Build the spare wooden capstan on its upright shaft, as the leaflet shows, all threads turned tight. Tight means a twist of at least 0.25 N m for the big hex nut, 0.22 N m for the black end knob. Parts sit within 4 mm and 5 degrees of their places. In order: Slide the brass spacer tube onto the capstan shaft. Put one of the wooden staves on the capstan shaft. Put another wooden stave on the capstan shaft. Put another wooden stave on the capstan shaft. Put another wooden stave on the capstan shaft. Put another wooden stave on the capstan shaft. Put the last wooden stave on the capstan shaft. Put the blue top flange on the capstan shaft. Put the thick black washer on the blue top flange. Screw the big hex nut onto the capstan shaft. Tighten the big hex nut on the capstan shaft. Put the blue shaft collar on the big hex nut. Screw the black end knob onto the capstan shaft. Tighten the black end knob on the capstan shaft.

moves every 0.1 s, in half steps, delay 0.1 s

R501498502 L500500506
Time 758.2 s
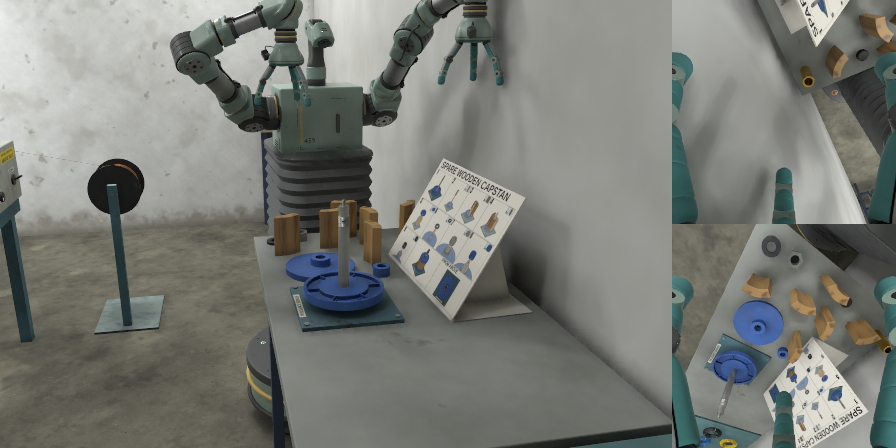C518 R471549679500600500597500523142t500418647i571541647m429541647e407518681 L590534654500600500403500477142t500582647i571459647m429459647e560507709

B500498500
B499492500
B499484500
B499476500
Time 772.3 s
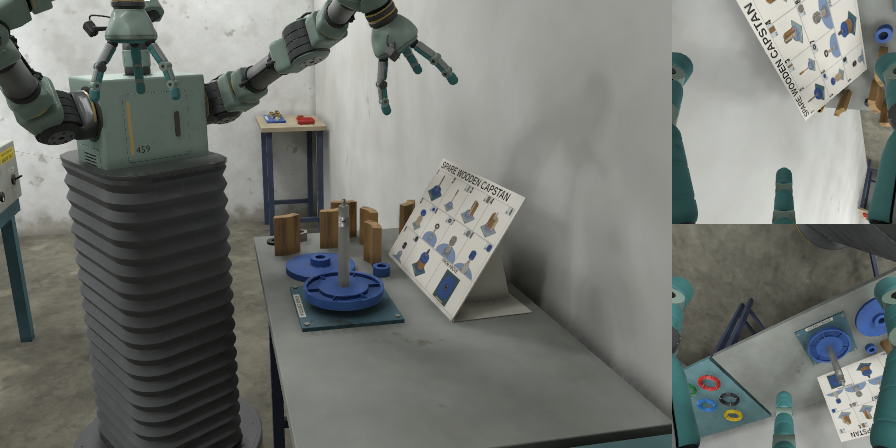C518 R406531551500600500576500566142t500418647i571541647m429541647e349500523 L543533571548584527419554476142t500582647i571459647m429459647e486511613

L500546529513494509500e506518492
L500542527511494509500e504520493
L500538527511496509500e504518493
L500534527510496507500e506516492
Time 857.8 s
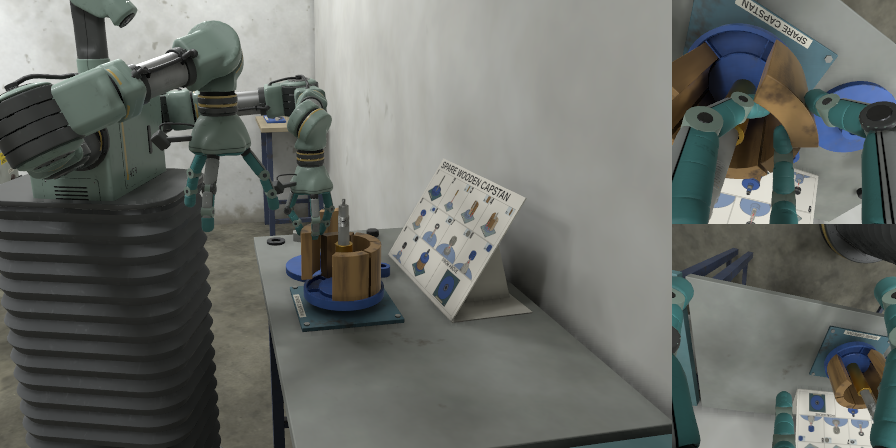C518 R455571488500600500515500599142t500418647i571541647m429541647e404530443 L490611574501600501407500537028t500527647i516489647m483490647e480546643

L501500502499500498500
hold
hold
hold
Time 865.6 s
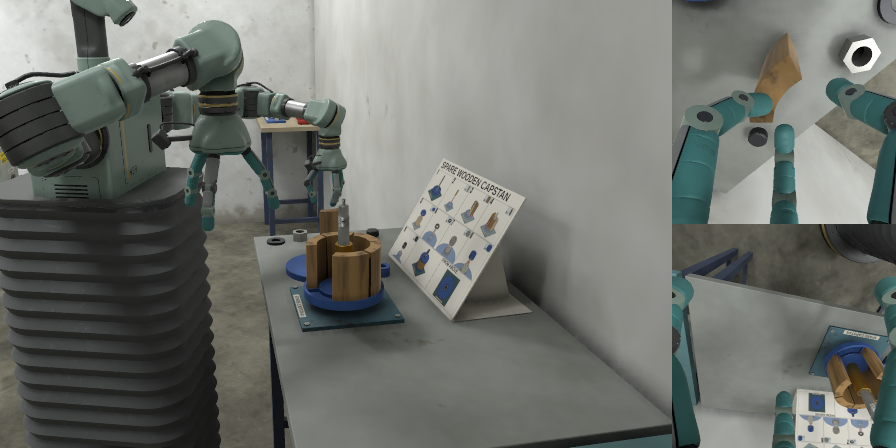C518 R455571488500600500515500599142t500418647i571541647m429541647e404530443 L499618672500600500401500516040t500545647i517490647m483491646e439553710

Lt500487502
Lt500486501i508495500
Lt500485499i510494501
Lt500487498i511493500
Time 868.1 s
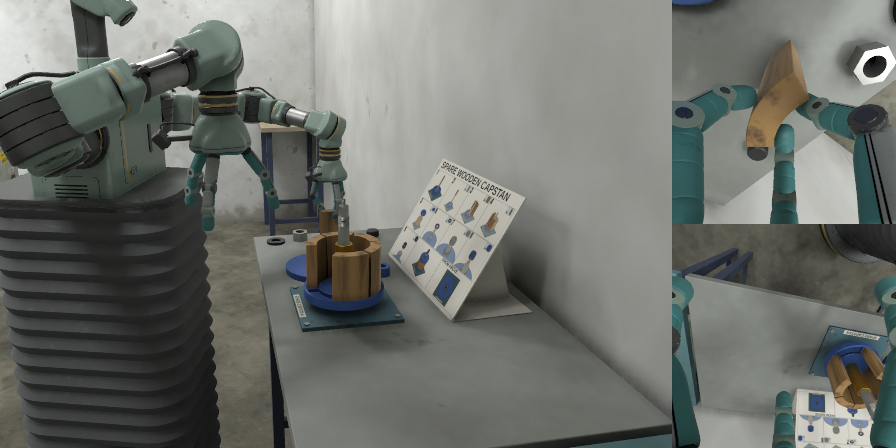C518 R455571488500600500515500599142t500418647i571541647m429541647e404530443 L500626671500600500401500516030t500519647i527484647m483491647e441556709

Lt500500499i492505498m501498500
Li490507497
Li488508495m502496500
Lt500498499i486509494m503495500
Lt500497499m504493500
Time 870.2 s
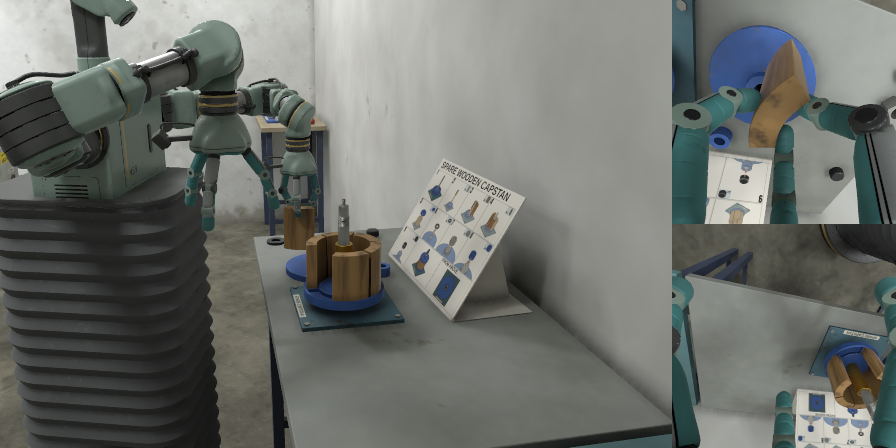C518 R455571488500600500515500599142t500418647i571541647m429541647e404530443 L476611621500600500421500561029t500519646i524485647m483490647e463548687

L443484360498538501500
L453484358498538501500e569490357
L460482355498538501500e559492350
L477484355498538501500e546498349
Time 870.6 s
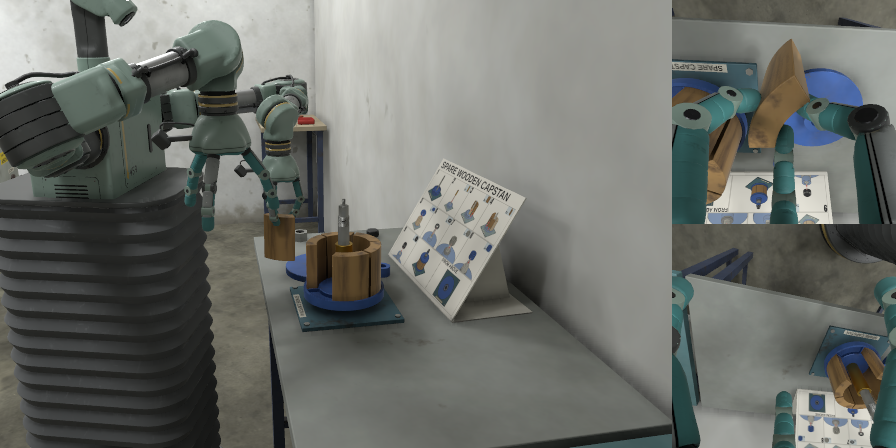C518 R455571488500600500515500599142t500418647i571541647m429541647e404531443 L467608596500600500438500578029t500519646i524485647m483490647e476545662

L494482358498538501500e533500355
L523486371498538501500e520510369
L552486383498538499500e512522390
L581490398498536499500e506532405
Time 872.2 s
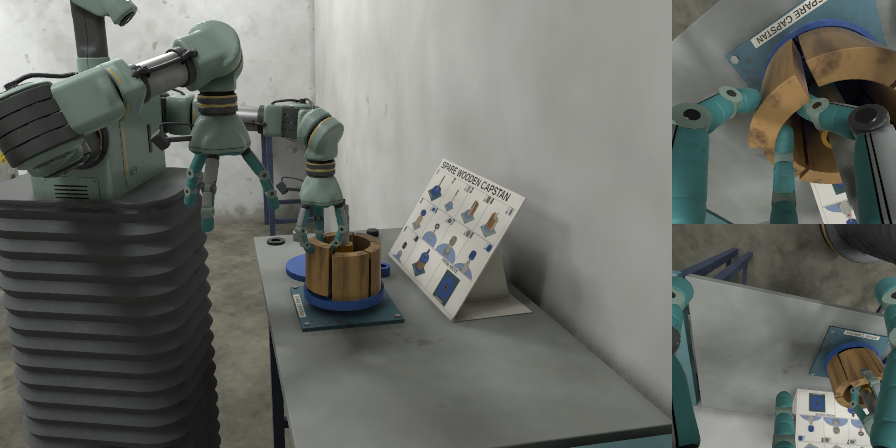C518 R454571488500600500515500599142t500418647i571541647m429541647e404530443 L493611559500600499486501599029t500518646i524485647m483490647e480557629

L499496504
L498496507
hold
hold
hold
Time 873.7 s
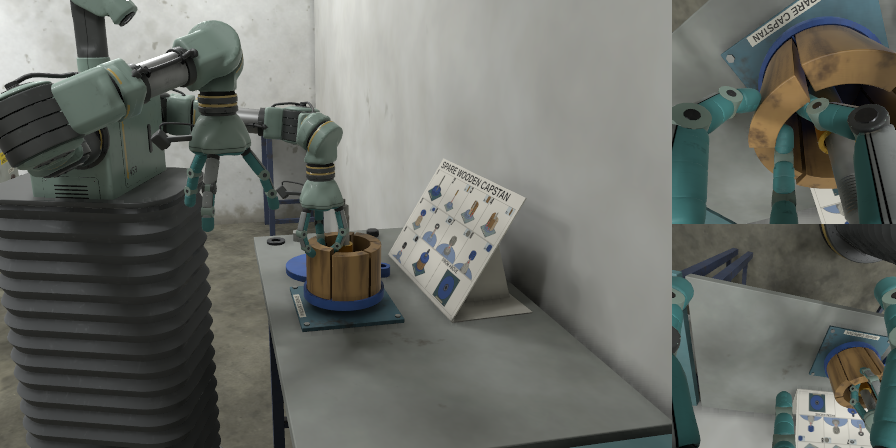C518 R454571488500600500515500599142t500418647i571541647m429541647e404530443 L494614560501600498486503599029t500518646i524485647m483490647e480560631

L497510503
hold
hold
L498500501
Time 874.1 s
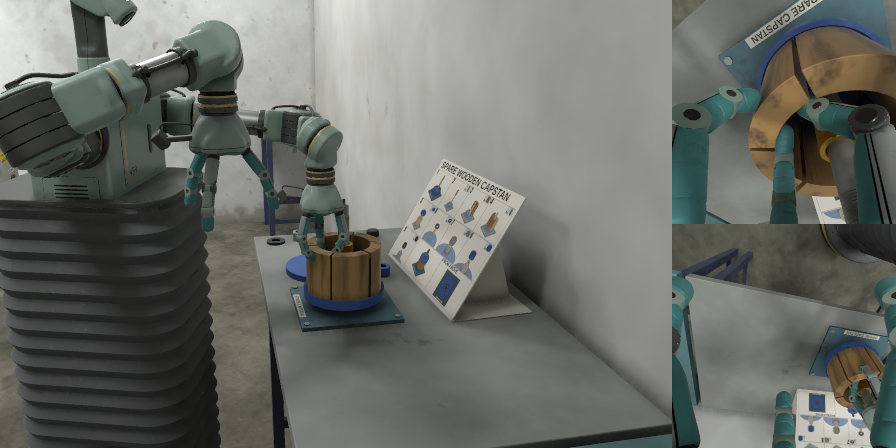C518 R454571488500600500515500599142t500418647i571541647m429541647e404530443 L494616560501600498486503599028t500518646i524485647m483490647e480561631

hold
hold
L499496502
hold
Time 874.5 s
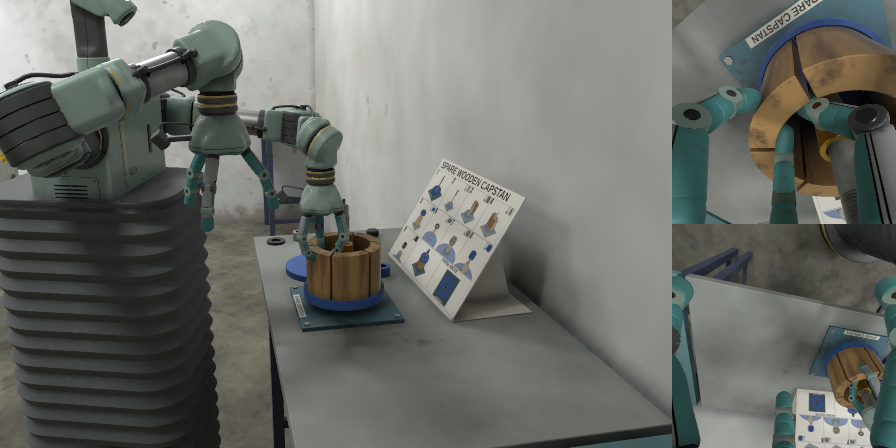C518 R454571488500600500515500599142t500418647i571541647m429541647e404530443 L494616560501600497486503599028t500518646i524485647m483490647e480561631

hold
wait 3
Lt500501501i511494501m502501499
Lt500502501i511494500m502502498
Li511494500m503502498
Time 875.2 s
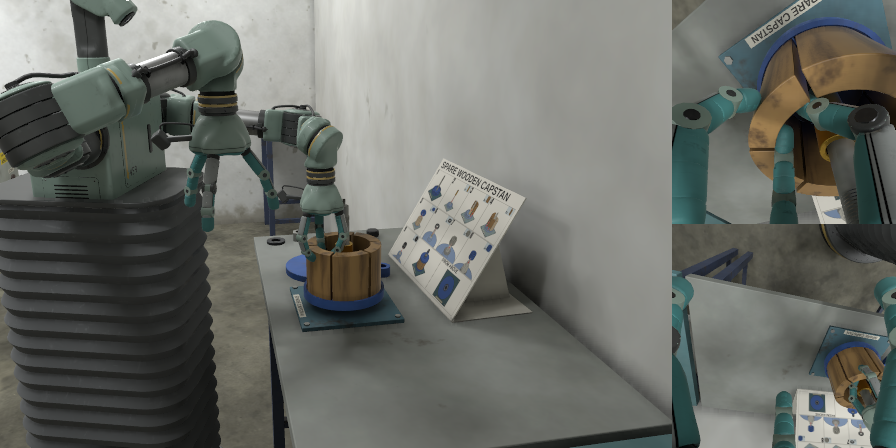C518 R454571488500600500515500599142t500418647i571541647m429541647e404530443 L494616560501600498486503599031t500519647i528483648m483490647e480561631

Li511494499m501501499
Lt500499500i506496500m499500501
Li502499500m499499501
Lm499499501
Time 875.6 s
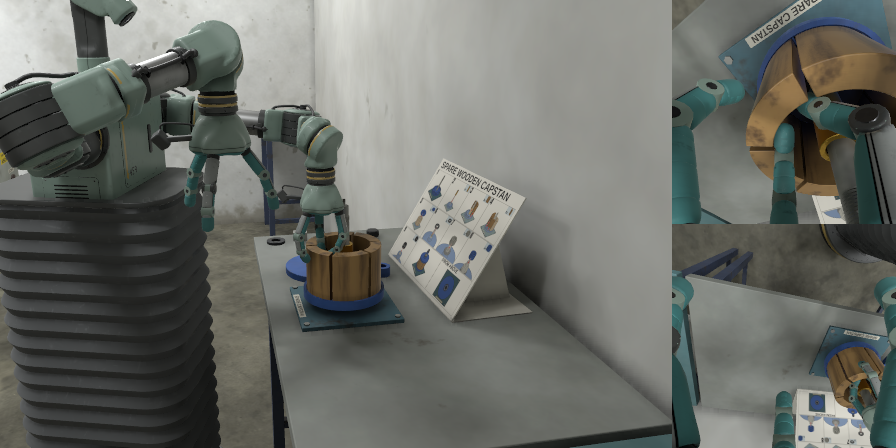C518 R454571488500600500515500599142t500418647i571541647m429541647e404530443 L494616560501600498486503599039t500520647i539477647m484491646e480561631

Li498501500
hold
hold
L502498506t500514499i491506499m488493500
L504494507t500522499i498502499m481489500
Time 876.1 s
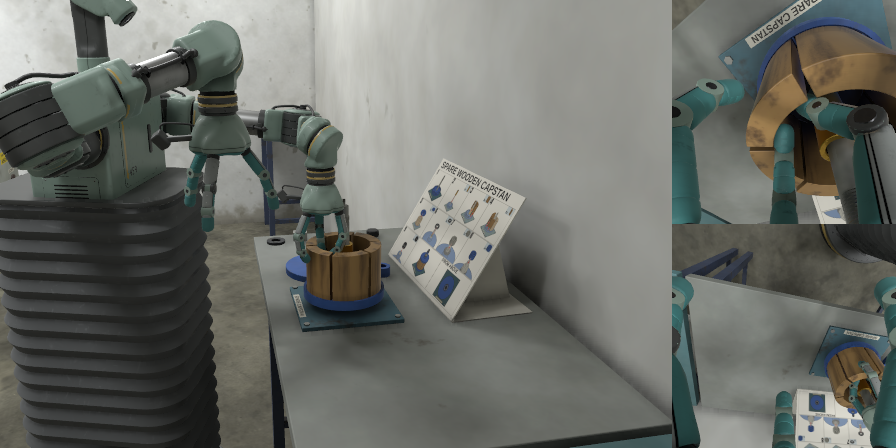C518 R454571488500600500515500599142t500418647i571541647m429541647e404530443 L494616560501600498486503599040t500521647i536478647m482490647e480561631

L505472509t500521499i500501499m481489500
L498446509t500512500m488493500
L481424514
L461420524
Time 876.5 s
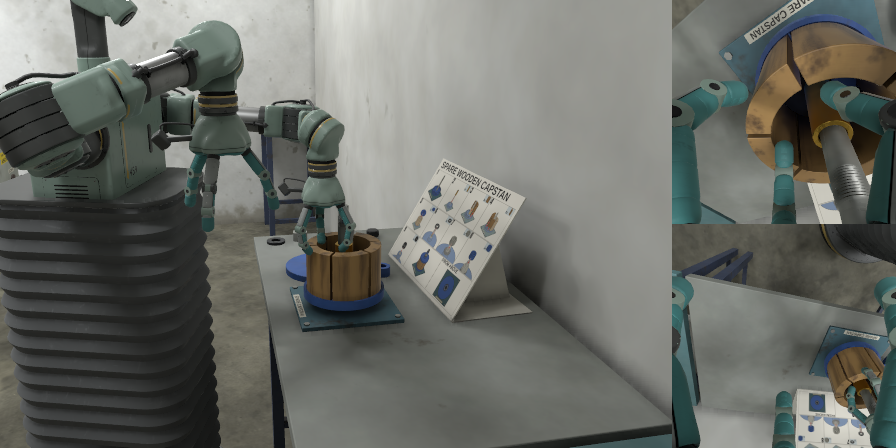C518 R455571488500600500515500599142t500418647i571541647m429541647e404530443 L494609561501600497486503599066t500541646i536479646m464480647e481555632

L439440541
L424468555
L430496574e495492568
L448508592e490508582
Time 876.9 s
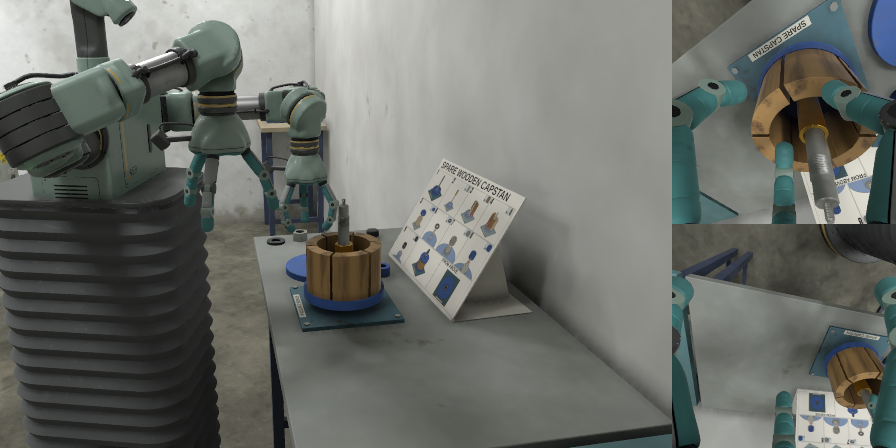C518 R454571488500600500515500599142t500418647i571541647m429541647e404530443 L482602569502600497486503599067t500542647i536479646m464479647e480547641

L477518615502500501500e484522603
L500522631e474528620
L522524641e463530630
L533526642e452538630
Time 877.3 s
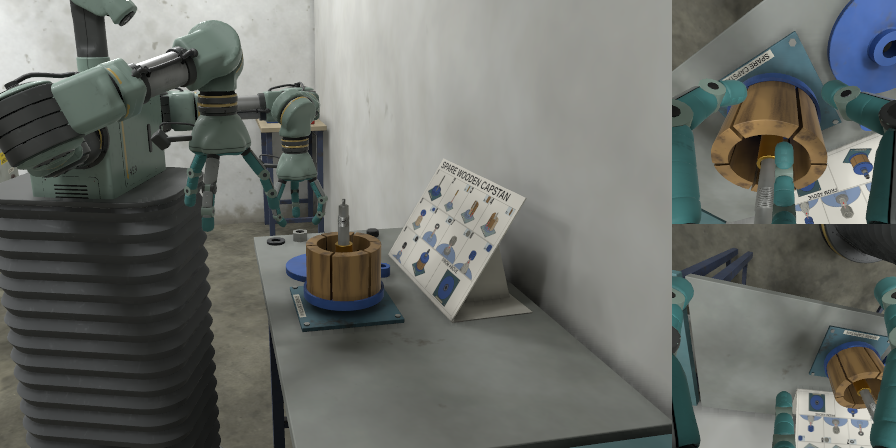C518 R455571488500600500515500599142t500418647i571541647m429541647e404530443 L481606591502600498486502599067t500542647i536479646m464479647e476551662

L538534637501498502500e448546615
L539544628502500501500
L534562609
L527572588
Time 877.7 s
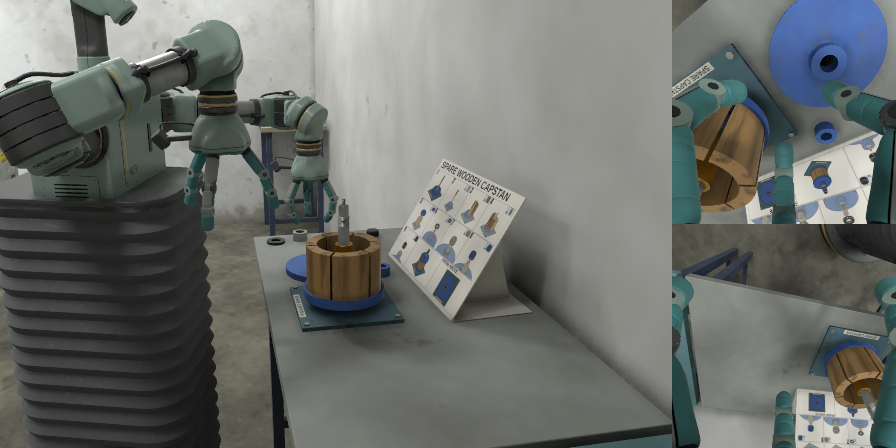C518 R454571488500600500515500599142t500418647i571541647m429541647e404530442 L488613614501600499486501599067t500542647i536479646m464479647e467559682

L521586565
L516596547502500499500
L508592529
L503576516
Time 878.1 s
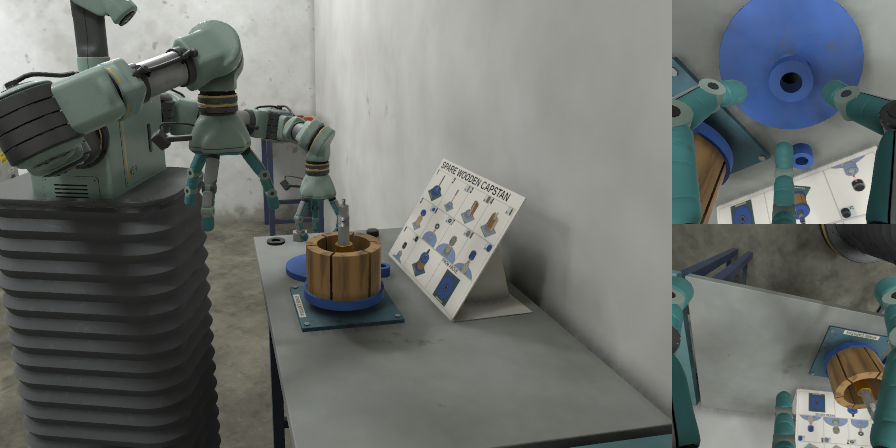C518 R455571488500600500515500599142t500418647i571541647m429541647e404530442 L492630623500600499486501599067t500542647i536479646m464479647e461570687

L500548506
hold
hold
hold
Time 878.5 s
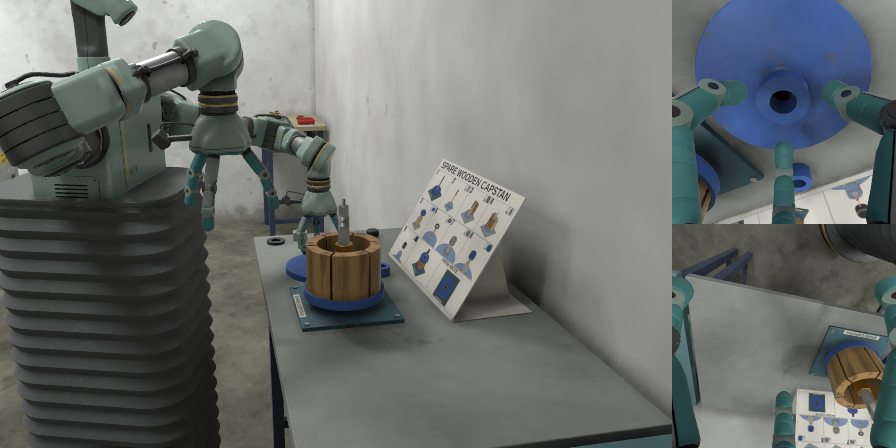C518 R454571488500600500515500599142t500418647i571541647m429541647e404530443 L492636624501600500486501599067t500542647i536479646m464479647e459574687

hold
hold
L498496499
L497496497
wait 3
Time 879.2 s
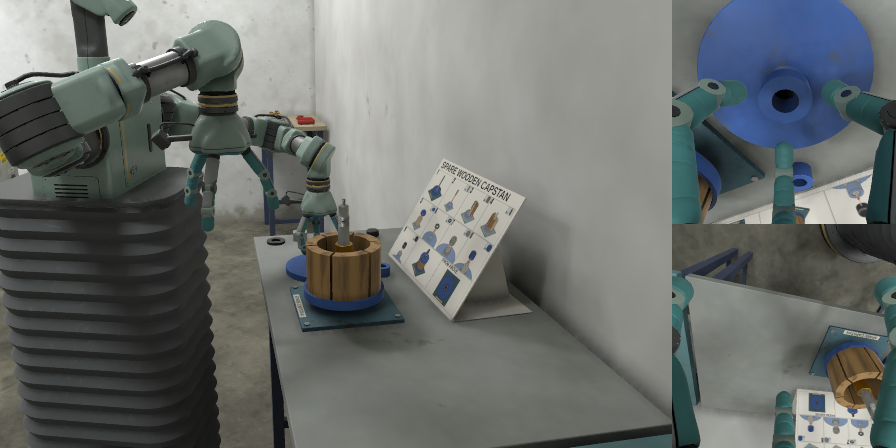C518 R455571488500600500515500599142t500418647i571541647m429541647e404530443 L492636624501600500486501599067t500542647i536479646m464479647e460574687

L501508502501498502500
L503520503
L501530504
L501530502
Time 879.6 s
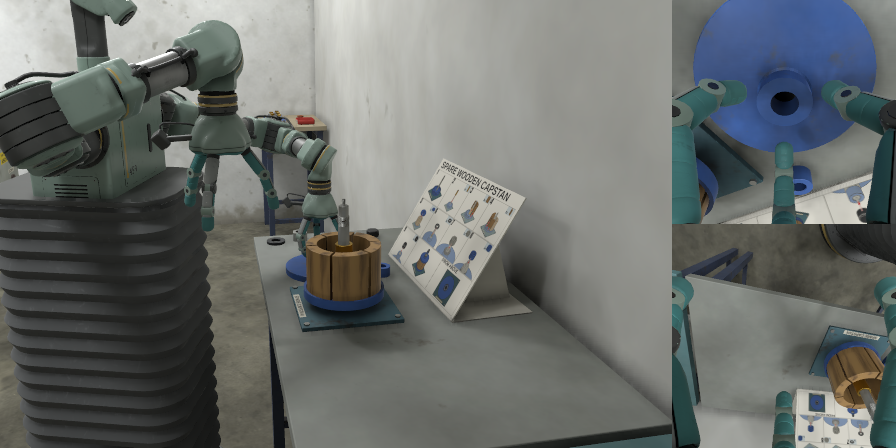C518 R454571488500600500515500599142t500418647i571541647m429541647e404530443 L492639624500600500485500599067t500542647i536479646m464479647e460576686

L499526502
L498518501
L498512501
L498506501
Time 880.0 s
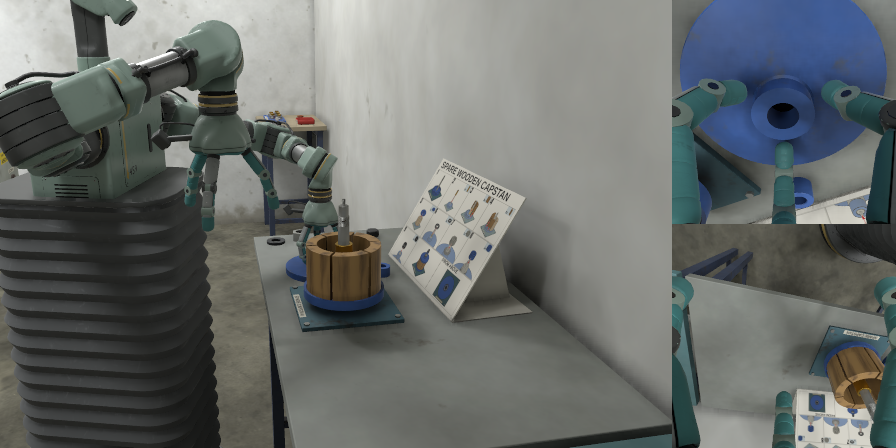C518 R454571488500600500515500599142t500418647i571541647m429541647e404530443 L492643624500600500485500599067t500542647i536479646m464479647e459578686

hold
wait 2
Lt500495500i496502500m505502500
hold
Lt500495500i496502500m505503500
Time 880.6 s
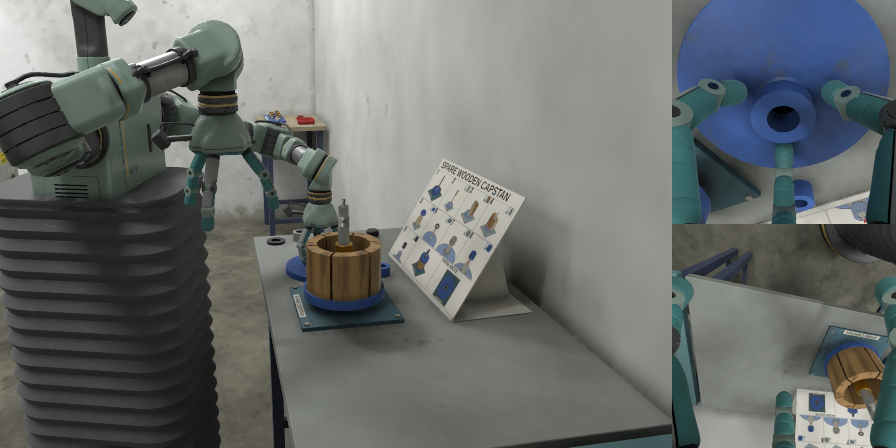C518 R454571488500600500515500599142t500418647i571541647m429541647e404530443 L492644624500600500485500599063t500540647i535480646m466480647e459578686

Lt500495500i496502500m504503500
Lt500495500i496502500m504503500
Lt500495500i496502500m505503500
Lt500495500i496502500m505503500
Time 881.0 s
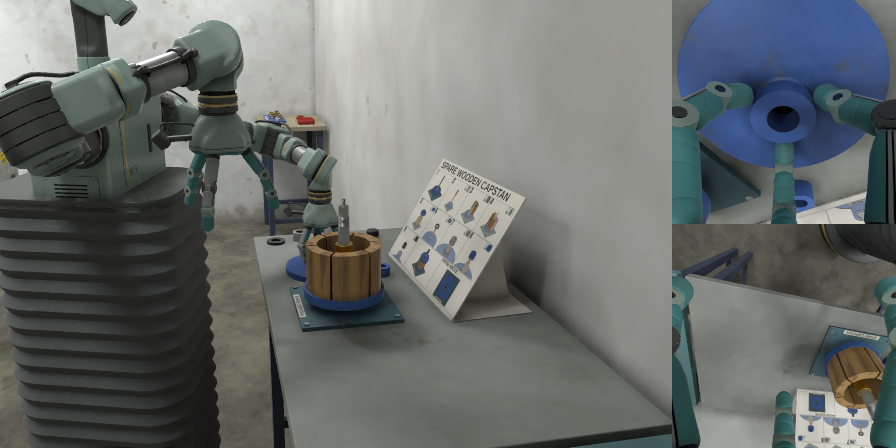C518 R454571488500600500515500599142t500418647i571541647m429541647e404530443 L492644624500600500485500599052t500533647i530482646m471483647e459578686

Lt500499500i496503500m505503500
Lt500495498i494504498m507504497
Lt500485494i481511492m519511491
Lt500475489i471517484m530517483
Lt500474489i468518483m532518482
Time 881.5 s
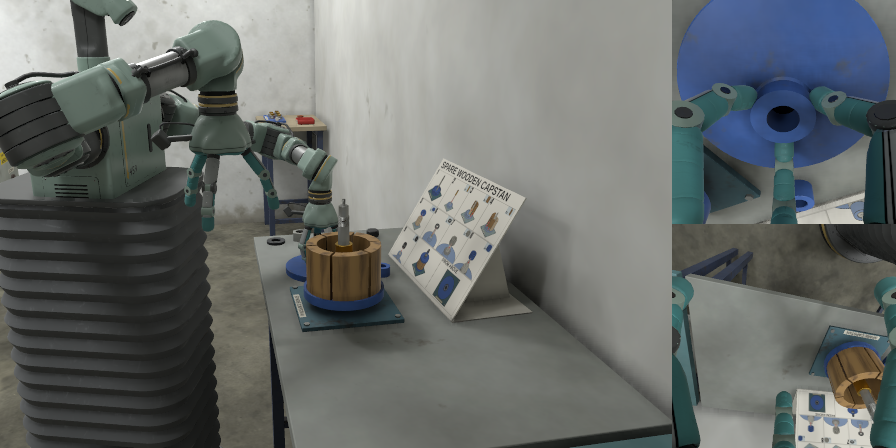C518 R455571488500600500515500599142t500418647i571541647m429541647e404530443 L492644624500600500485500599045t500530646i528484646m474485646e459579686

Li469518483m531517482
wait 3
L498472501
L498442501
L500400500
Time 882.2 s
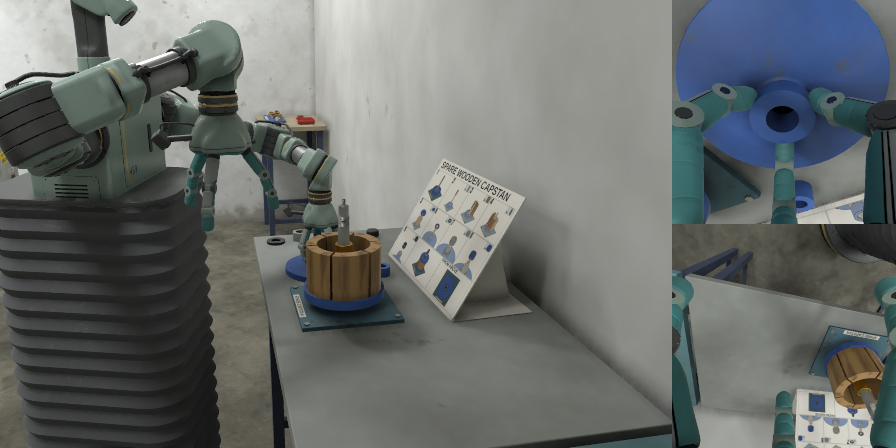C518 R455571488500600500515500599142t500418647i571541647m429541647e404530442 L492642624499600500485500599045t500530646i528484646m474486646e459577686

L498366499
L498348499e520414503
L498342499e518406499
L498344501
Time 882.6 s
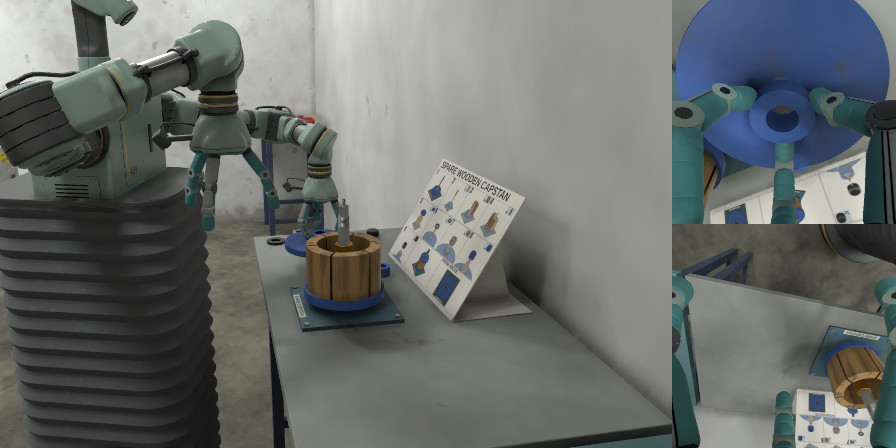C518 R455571488500600500515500599142t500418647i571541647m429541647e404530442 L492621624500600500485500599045t500530646i528484646m474486646e462562688

L500344500
L500344494
L501348483
L505360465
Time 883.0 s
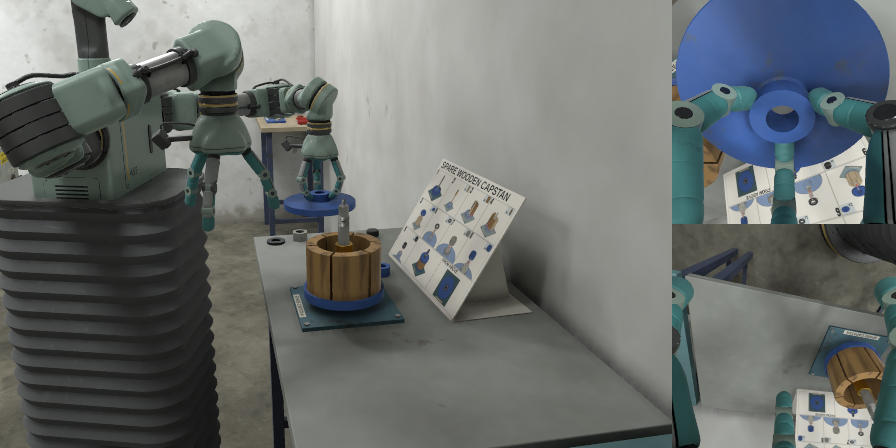C518 R455571488500600500515500599142t500418647i571541647m429541647e404530443 L493594623500600500485500599045t500530646i528484646m474486646e463543686

L509378445
L515406423
L519432407i469519483m531516483e541454405
L524460389e547476391
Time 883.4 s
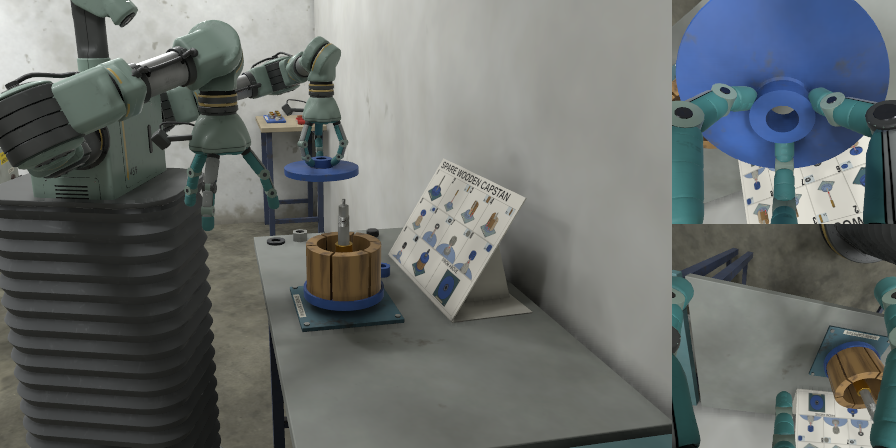C518 R454571488500600500515500599142t500418647i571541647m429541647e404530443 L495575613500600500485500599045t500530646i528484646m474486646e468529674

L527480376e548490378
L530498366e543498369
L529506363
L528512367
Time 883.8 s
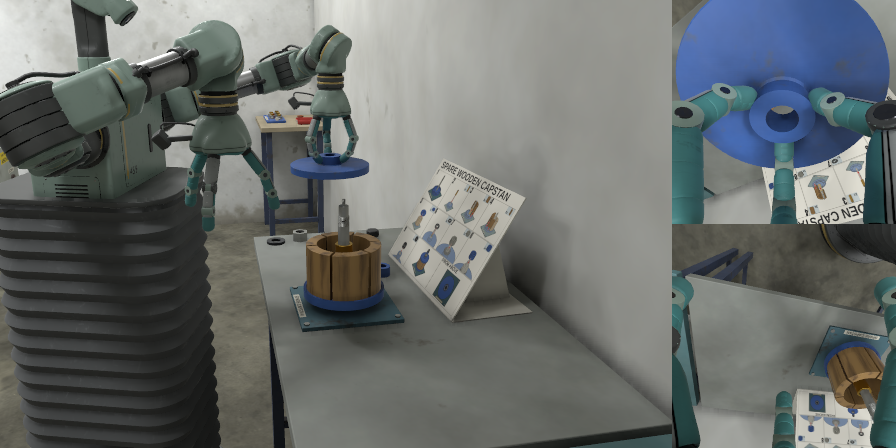C518 R455571488500600500515500599142t500418647i571541647m429541647e404530442 L500572591499600500485500599045t500530646i528484646m474485646e476528652

L525514378
L518524411
L511532445
L504532478
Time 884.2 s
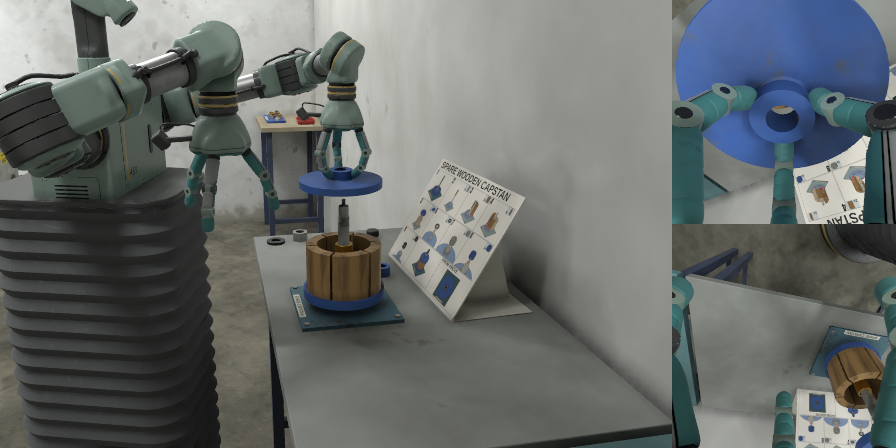C518 R455571487500600500515500599142t500418647i571541647m429541647e404530443 L505577570499600501485499599045t500530646i528484646m474485646e478531634

L499526496
L497516505
L497510503
hold
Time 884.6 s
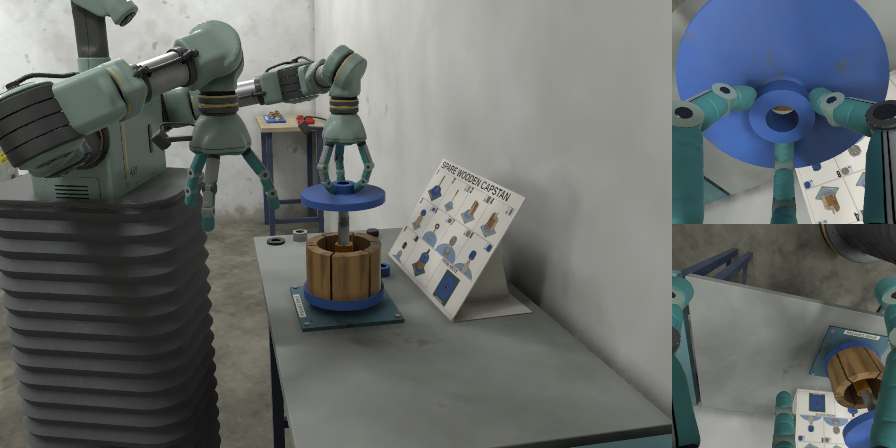C518 R455571488500600500515500599142t500418647i571541647m429541647e404530443 L505582569500600500485500599045t500530646i528484646m474485646e479534634

Li468519482m531515483
hold
hold
hold
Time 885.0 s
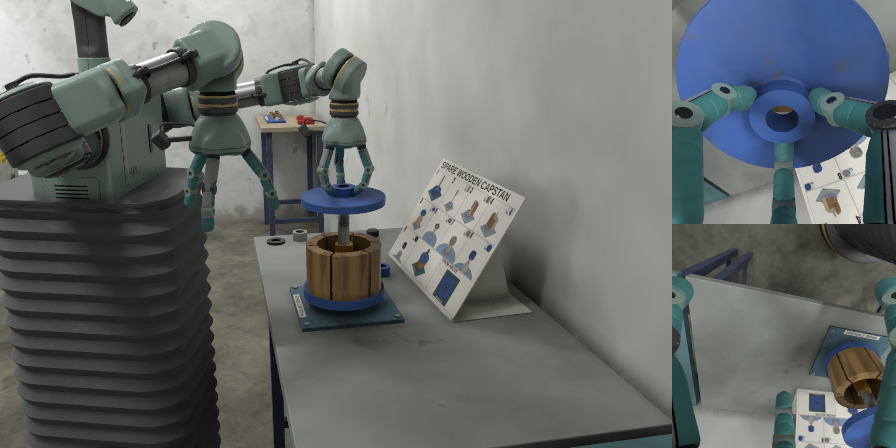C518 R455571488500600500515500599142t500418647i571541647m429541647e404530443 L505583568500600500485500599045t500530646i528484646m475485646e479535634

hold
hold
L495494506
hold
hold
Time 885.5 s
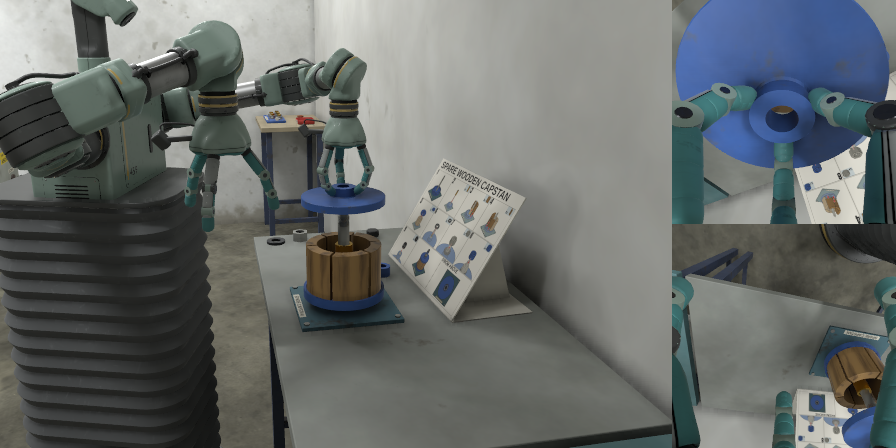C518 R455571488500600500515500599142t500418647i571541647m429541647e404530443 L505583569500600500485500599045t500530646i528484646m475485646e479535634

L497492505
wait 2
L497494503
L499498504
L499502504
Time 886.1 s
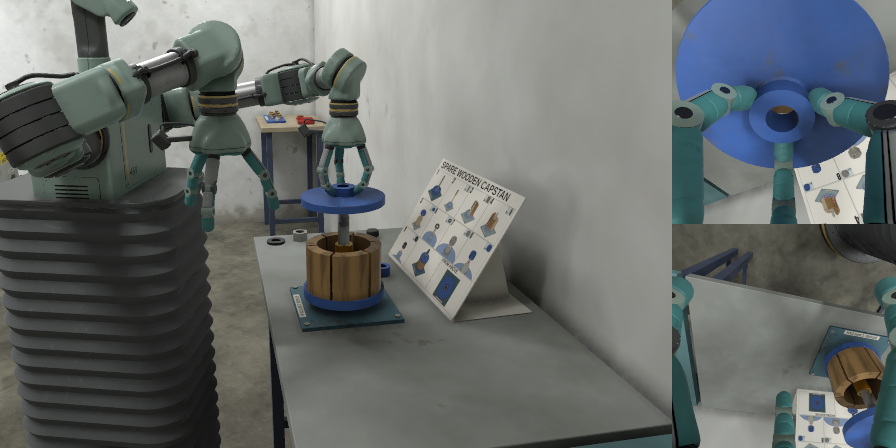C518 R455571488500600500515500599142t500418647i571541647m429541647e404530443 L505583569500600500485500599045t500530646i528484646m475485646e479535634

L499506504
L497508503499500498500
L497514503
L497522503
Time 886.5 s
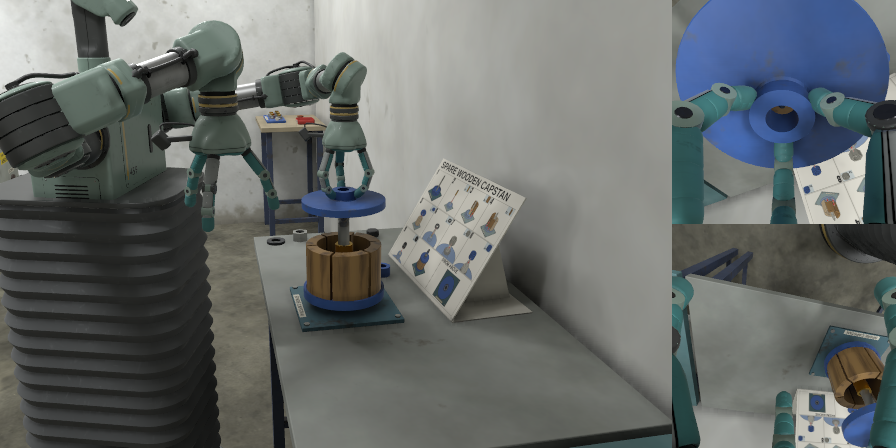C518 R455571488500600500515500599142t500418647i571541647m429541647e404530443 L505586569500600500485500599045t500530646i528484646m475485646e480537635

L497530503
L499538502e505542496
L497546503
L497550503
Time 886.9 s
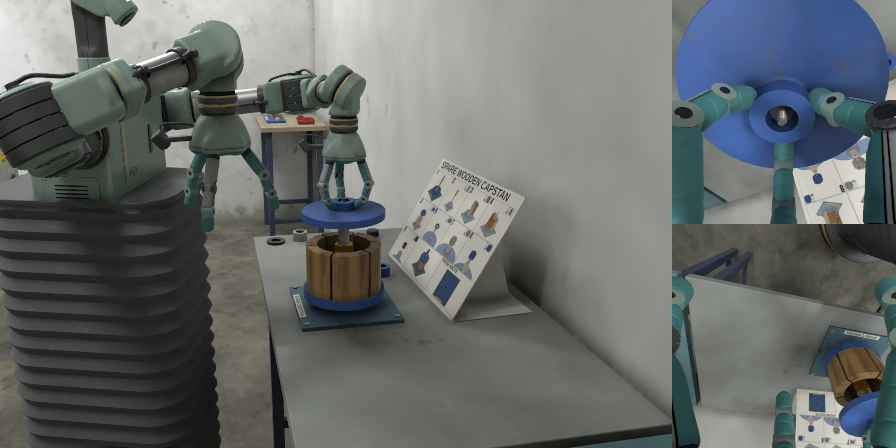C518 R455571488500600500515500599142t500418647i571541647m429541647e404530443 L505593569500600500485500599045t500530646i528484646m475485646e480543635

L497550503
L497542503
L497534503
L497524503
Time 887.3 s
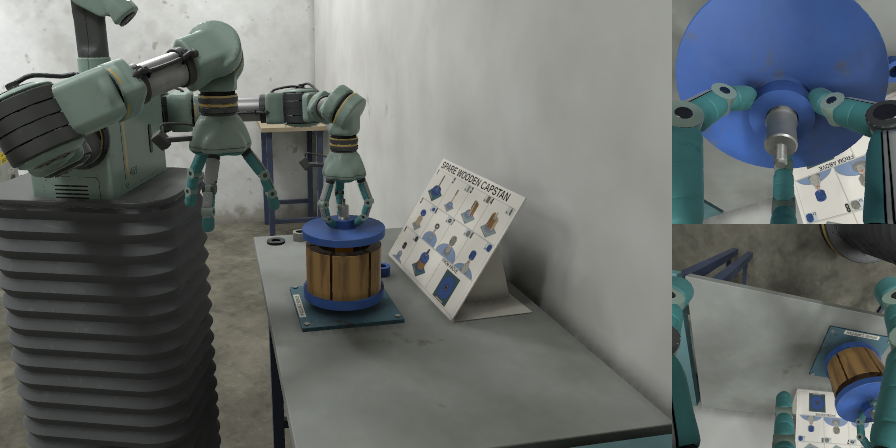C518 R455571488500600500515500599142t500418647i571541647m429541647e404530442 L505602569500600500485500599045t500530646i528484646m475485646e481550636

L499518502
L496512501
L497508503
L496508501
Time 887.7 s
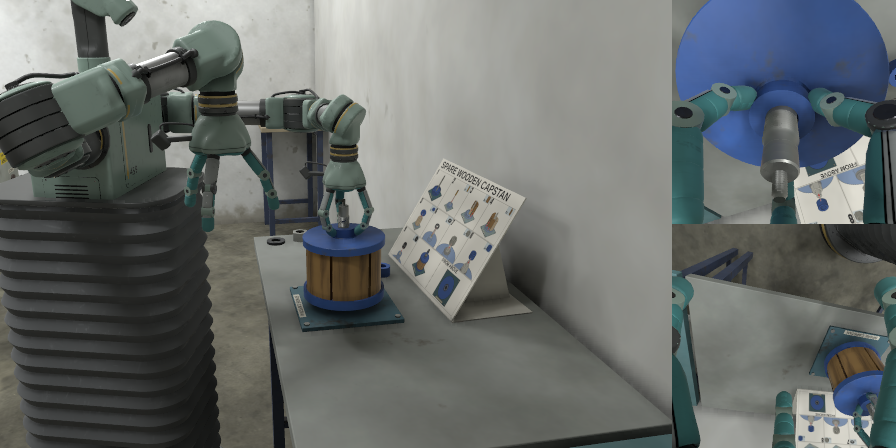C518 R455571488500600500515500599142t500418647i571541647m429541647e404530442 L505606569500600500485500599045t500530646i528484646m475485646e481553636

L499506502
L499506502
L497502503
L497500503
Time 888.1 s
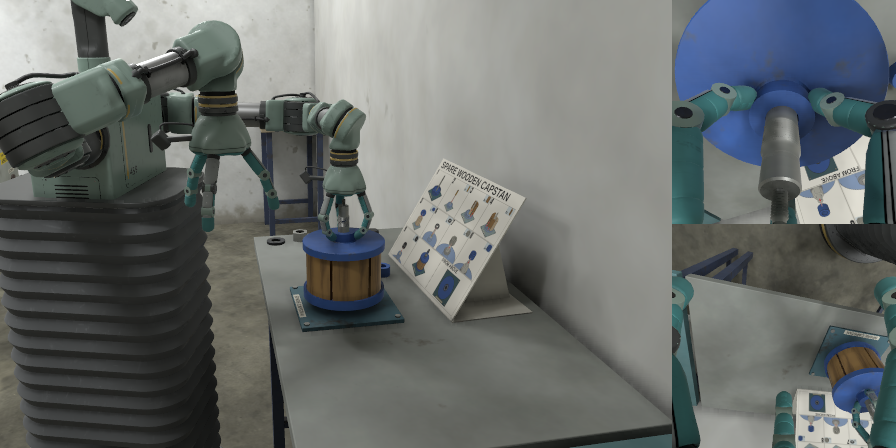C518 R455571488500600500515500599142t500418647i571541647m429541647e404530443 L505608569500600500485500599045t500530646i528484646m475485646e481554636

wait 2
L497502503t501481492i472516485m527513486
Lt501487497i477513491m519508493
Lt500508505i499500503m499498504
Lt500536505i526485505m474485505
Lt500546501i535480502m463479502
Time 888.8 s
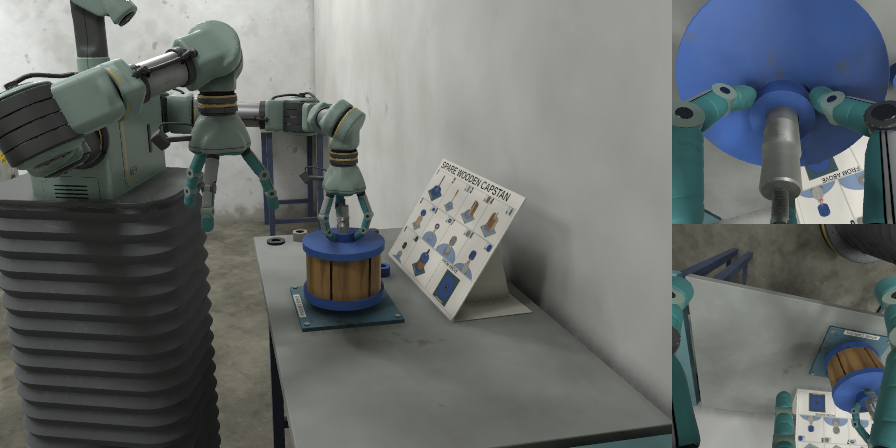C518 R454571488500600500515500599142t500418647i571541647m429541647e404530443 L505608569500600500485500599057t500538650i531481649m470482650e481554636

L499502502t500537499i539478498m465481500
Lt500523495i528484495m473485495
Lt500511497i517491495m484491495
Lt500506498i506497498m488493495
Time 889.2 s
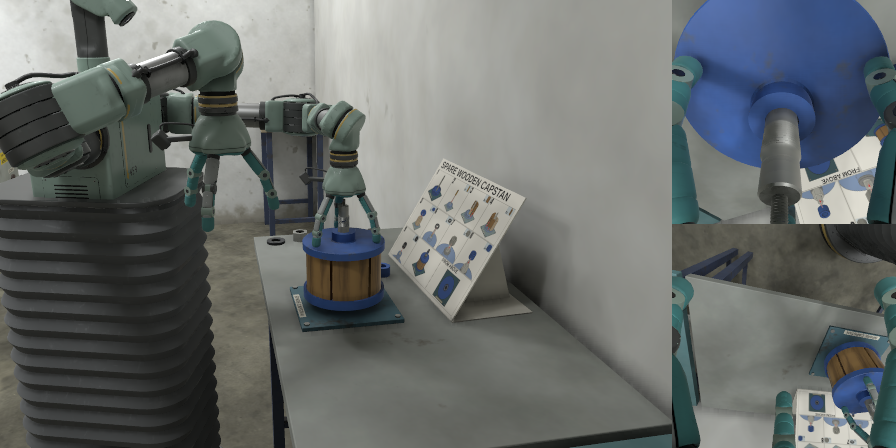C518 R455571488500600500515500599142t500418647i571541647m429541647e404530443 L506609569500600500485500599142t500579648i570459647m432461648e481555636

Lt500503499i501499499m495497498
Lm499500499
L497492503t500495500i495503500m505503501
L499472504t500487500i489506500m512507501
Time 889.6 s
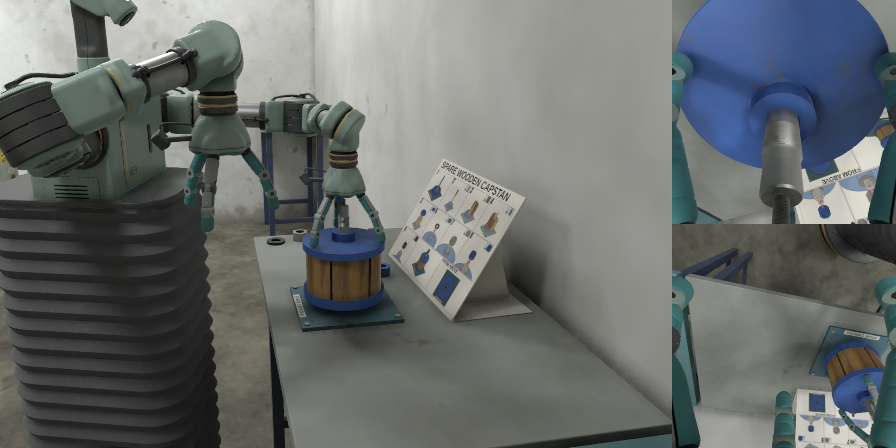C518 R454571488500600500515500599142t500418647i571541647m429541647e404530443 L505609569500600500485500599142t500581647i570459647m429459646e481554636

L498452509i490506500m511507500
L496442528t500491500i490506500m510506500
L493452554t500495500i490506500m509505500
L489480593t500495500i490506500m510506500e492494581
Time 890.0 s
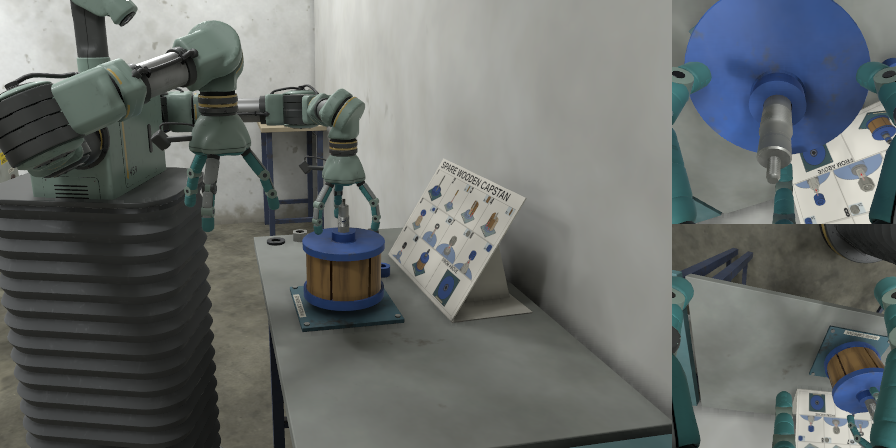C518 R454571488500600500515500599142t500418647i571541647m429541647e404530443 L505601573501600500485500599117t500567647i557467647m442467647e480548640

L486510618t500495500i490506500m510506500e486518604
L479534635t500494500i490506500m509505500e476538619
L469544638t500493500i490506500m510506500e466540626
L457550638t500492500i490506500m510506500e456546623
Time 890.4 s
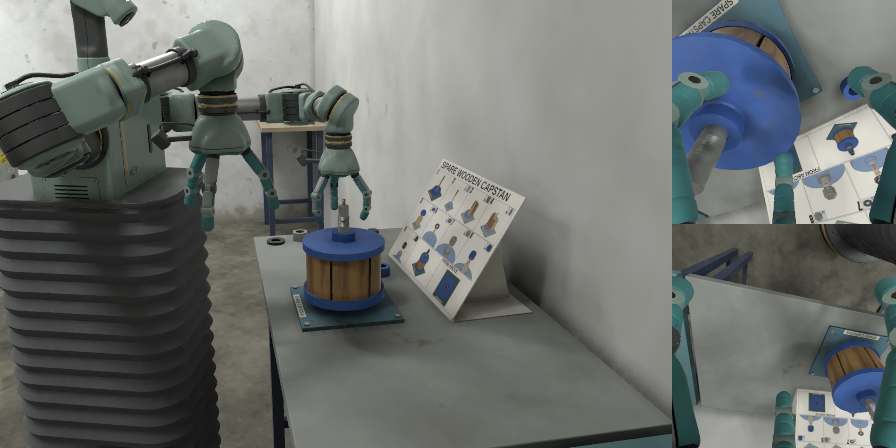C518 R455570488500600500515500599142t500418647i571541647m429541647e404530443 L502605595501600499485501599095t500560647i545474647m453473647e476552661

L449552633502500501500t500492500i490506496m510506498
L444548629t500491499i490506491m510506493
L439550628t500491499i492505491m510506489
L437550627t500492499m505502494
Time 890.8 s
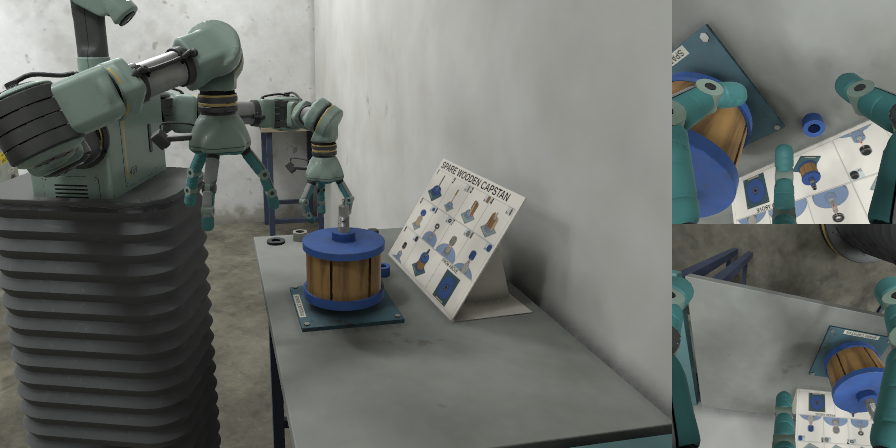C518 R454571488500600500515500599142t500418647i571541647m429541647e404530442 L493614618500600500485500599068t500550647i533481640m467481641e466559683

L435550627t500488493i497502495m504502494
L434552625t500488491i498501497
L432552624t500492493
L431550622t500496494
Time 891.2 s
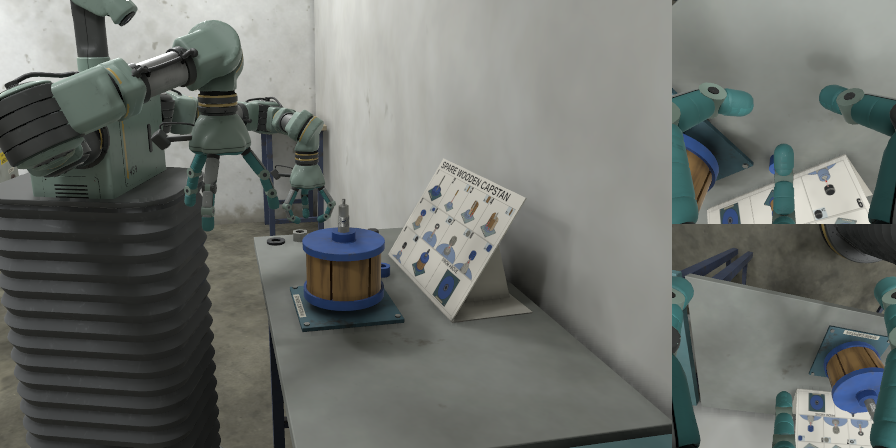C518 R454571488500600500515500599142t500418647i571541647m429541647e404530443 L482624640500600500485500599053t500536639i529483635m471483635e448564702

L429550622t500498498i499500500m501501500
L429550622t500499501i496502498m504503498
L429550622t500502502i500499500m499500500
L432550618t500499499i501500500m499499500
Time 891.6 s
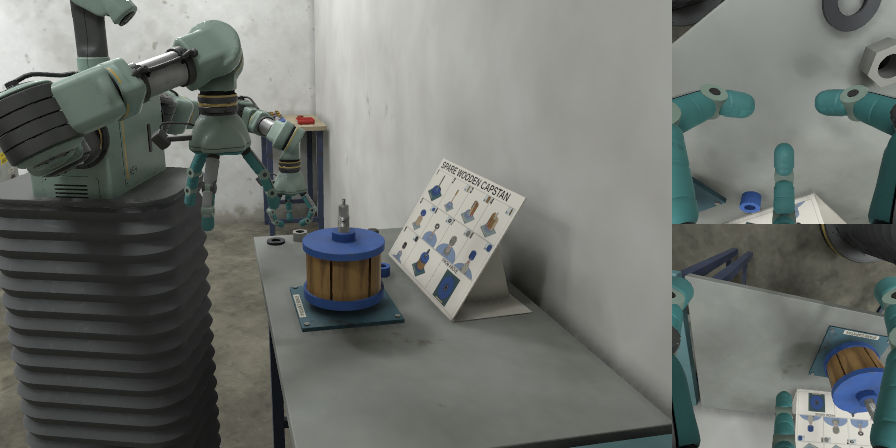C518 R454570488500600500515500599142t500418647i571541647m429541647e404530443 L469633662500600500485500599049t500535638i527484634m473485634e426562716

L436552610t500499497i502499501
L452552585
L468548555
L484532525
